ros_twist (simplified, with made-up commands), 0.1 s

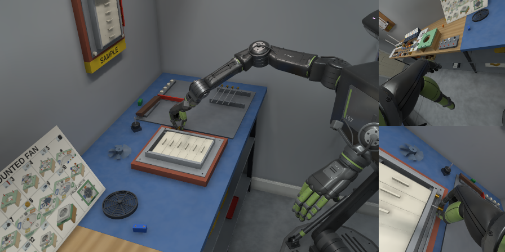R 590 -502 854, 1 6 -100, 72 -69 -4, 0, tips 14 35 124, 16 56 125, 7 43 65, -9 41 58, -20 38 54. L 441 250 1059, 0 0 -100, -100 0 0, 96, tips 15 12 123, 21 -106 124, 4 -106 125, -13 -107 122, -28 -104 102. Base. Camera 931 758 1744, -24 -79 -56, -95 32 -3

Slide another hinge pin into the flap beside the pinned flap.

right_twist: {linear: {x: 0.025, y: 0.026, z: -0.002}, angular: {x: 0.00, y: 0.00, z: 0.00}}
right_gripper: {position: 0.000}
right_thumb: {thumb_x: 0.000, thumb_y: 0.000, thumb_z: 0.000}
right_index: {index_x: 0.000, index_y: 0.000, index_z: 0.000}
right_middle: {middle_x: 0.000, middle_y: 0.000, middle_z: 0.000}
right_ring: {ring_x: 0.000, ring_y: 0.000, ring_z: 0.000}
right_little: {little_x: -0.003, little_y: -0.007, little_z: 0.012}
left_twist: {linear: {x: -0.003, y: -0.007, z: 0.003}, angular: {x: 0.00, y: 0.00, z: 0.00}}
left_gripper: {position: 0.096}
left_thumb: {thumb_x: 0.000, thumb_y: 0.000, thumb_z: 0.000}
left_index: {index_x: 0.000, index_y: 0.000, index_z: 0.000}
left_middle: {middle_x: 0.000, middle_y: 0.000, middle_z: 0.000}
left_ring: {ring_x: 0.000, ring_y: 0.000, ring_z: 0.000}
left_little: {little_x: 0.000, little_y: 0.000, little_z: 0.000}
cmd_vel: {linear: {x: 0.000, y: 0.000}, angular: {z: 0.00}}
